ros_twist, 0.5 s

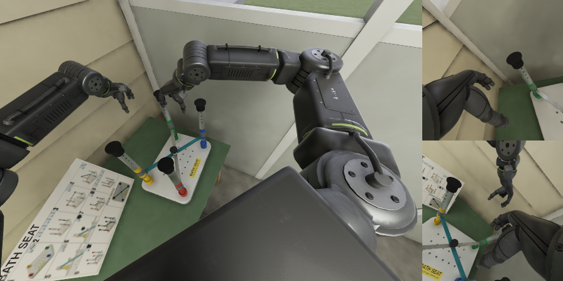R 519 -109 485, 4 1 -100, 79 61 4, 69, tips 12 -1 105, 20 80 106, 5 80 106, -8 34 55, -18 32 50. L 674 35 446, 2 -4 -100, -93 37 -3, 68, tips 12 1 105, 20 -80 105, 5 -79 105, -8 -34 55, -18 -33 50. Base. Camera 117 -37 834, 49 -28 -82, -49 -87 0

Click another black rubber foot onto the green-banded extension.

right_twist: {linear: {x: 0.000, y: 0.004, z: 0.000}, angular: {x: 0.00, y: 0.00, z: 0.00}}
right_gripper: {position: 0.069}
right_thumb: {thumb_x: 0.000, thumb_y: 0.000, thumb_z: 0.000}
right_index: {index_x: 0.000, index_y: 0.000, index_z: 0.000}
right_middle: {middle_x: 0.000, middle_y: 0.000, middle_z: 0.000}
right_ring: {ring_x: 0.000, ring_y: 0.000, ring_z: 0.000}
right_little: {little_x: 0.000, little_y: 0.000, little_z: 0.000}
left_twist: {linear: {x: 0.000, y: 0.004, z: 0.000}, angular: {x: 0.00, y: 0.00, z: 0.00}}
left_gripper: {position: 0.068}
left_thumb: {thumb_x: 0.000, thumb_y: 0.000, thumb_z: 0.000}
left_index: {index_x: 0.000, index_y: 0.000, index_z: 0.000}
left_middle: {middle_x: 0.000, middle_y: 0.000, middle_z: 0.000}
left_ring: {ring_x: 0.000, ring_y: 0.000, ring_z: 0.000}
left_little: {little_x: 0.000, little_y: 0.000, little_z: 0.000}
cmd_vel: {linear: {x: -0.112, y: 0.241}, angular: {z: 0.004}}
